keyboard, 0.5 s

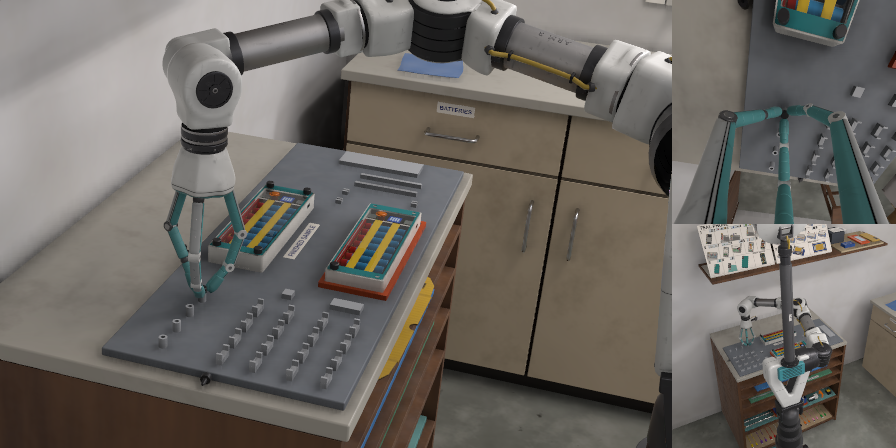R -135 720 1288, 0 100 0, 83 0 -56, 10, tips 0 -10 200, 10 6 200, -11 6 200. Base. Camera 757, 3 43 90, 100 -7 0

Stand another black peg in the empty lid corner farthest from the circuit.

> d3 r20 w1 x10 thumb 0 9 -2 index -12 -7 -5 middle 12 -7 -3
